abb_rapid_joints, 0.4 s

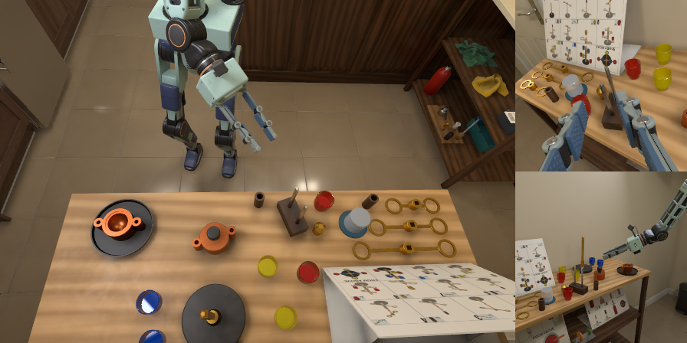R joints -32 23 -12 129 130 43 30, 512 339 231, 50 72 -48, 81 -58 -3, 38. Torso joints 421. Camera 900 365 774, -48 -3 -88, -18 98 7
MoveAbsJ [-32.3,23.2,-11.8,128.8,129.9,43.0,29.9], vmax, fine, tool0;
g_MoveTo 38.1;
Set_torso [421.4];

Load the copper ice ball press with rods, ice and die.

MoveAbsJ [-38.6,36.2,-12.2,119.2,138.0,37.9,27.4], vmax, fine, tool0;
